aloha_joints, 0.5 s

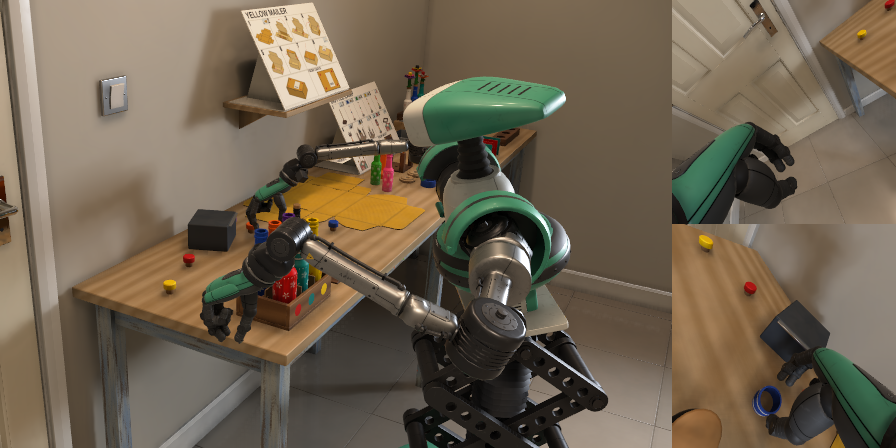R joints 73 89 -66 97 86 -46 5, 546 -468 54, 0 0 -100, 100 9 0, 45, tips 15 16 124, 23 77 126, 6 77 125, -10 40 66, -21 39 60. L joints 68 77 -33 101 87 -74 -2, 553 378 192, 0 1 -100, -93 36 0, 13, tips 15 -33 124, 24 -61 125, 6 -61 125, -10 -40 66, -21 -40 59. Torso joints 151. Base. Camera 431 1471 822, -4 -93 -36, -100 2 5
[1.183, 1.345, -0.584, 1.761, 1.518, -1.300, -0.038, 0.13, 0.015, -0.033, 0.124, 0.024, -0.061, 0.125, 0.006, -0.061, 0.125, -0.010, -0.040, 0.066, -0.021, -0.040, 0.059, 1.272, 1.545, -1.144, 1.696, 1.496, -0.807, 0.083, 0.47, 0.015, 0.016, 0.124, 0.023, 0.077, 0.126, 0.006, 0.077, 0.125, -0.010, 0.040, 0.066, -0.021, 0.039, 0.060, 0.151, 0.000, 0.000, 0.000]

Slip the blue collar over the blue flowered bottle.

[1.183, 1.344, -0.584, 1.761, 1.517, -1.300, -0.038, 0.13, 0.015, -0.033, 0.124, 0.024, -0.061, 0.125, 0.006, -0.061, 0.125, -0.010, -0.040, 0.066, -0.021, -0.040, 0.059, 1.251, 1.536, -1.158, 1.691, 1.479, -0.772, 0.092, 0.52, 0.015, 0.014, 0.124, 0.023, 0.080, 0.126, 0.006, 0.080, 0.125, -0.010, 0.040, 0.066, -0.021, 0.039, 0.059, 0.151, 0.000, 0.000, 0.000]
